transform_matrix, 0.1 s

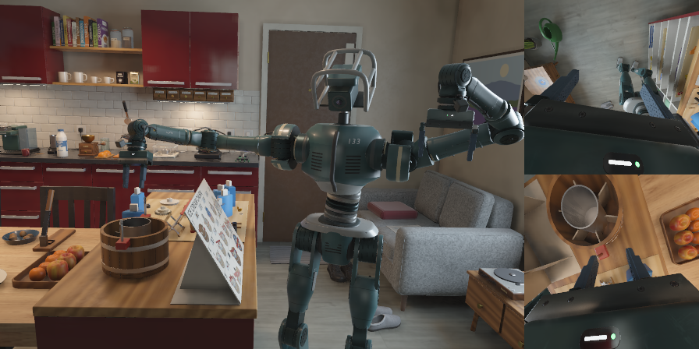R 416 -654 243, 32 13 -94, 24 -97 -5, 50. L 322 339 424, 0 0 -100, 0 -100 0, 110. Base. Camera 1469 279 564, -91 -38 -20, -39 92 3
right matrix: 0.914 0.245 0.324 0.416 0.212 -0.968 0.132 -0.654 0.346 -0.052 -0.937 0.243; gripper: 0.050
left matrix: 1.000 0.002 0.000 0.322 0.002 -1.000 -0.002 0.339 0.000 0.002 -1.000 0.424; gripper: 0.110
base: 0.000 0.000 0.000

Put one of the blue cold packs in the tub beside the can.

right matrix: 0.855 0.348 0.384 0.377 0.300 -0.936 0.182 -0.687 0.423 -0.041 -0.905 0.233; gripper: 0.047
